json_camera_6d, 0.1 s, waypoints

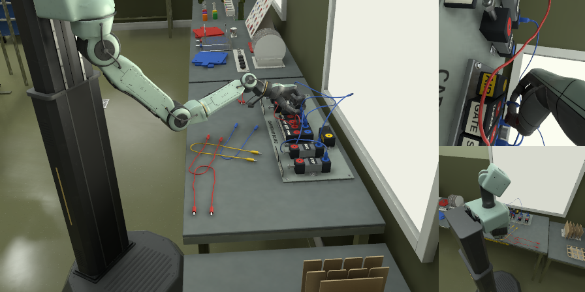R 348 -143 1850, 66 71 -25, 70 -46 55, 0, tips 22 43 128, 25 67 132, 8 54 77, -13 51 68. Base. Camera 906, -4 -86 -51
{"arm": {"position": [0.348, -0.143, 1.850], "rotation": [-0.276, 0.532, 0.800, 0.703, -0.456, 0.546], "gripper": 0.000, "thumb": [0.022, 0.043, 0.128], "index": [0.025, 0.067, 0.132], "middle": [0.008, 0.054, 0.077], "ring": [-0.013, 0.051, 0.068]}, "base": [0.000, 0.000, 0.000]}

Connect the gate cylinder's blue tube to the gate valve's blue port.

{"arm": {"position": [0.345, -0.120, 1.860], "rotation": [-0.244, 0.507, 0.827, 0.703, -0.495, 0.511], "gripper": 0.000, "thumb": [0.028, 0.070, 0.111], "index": [0.031, 0.040, 0.112], "middle": [0.008, 0.055, 0.076], "ring": [-0.013, 0.051, 0.068]}, "base": [0.000, 0.000, 0.000]}
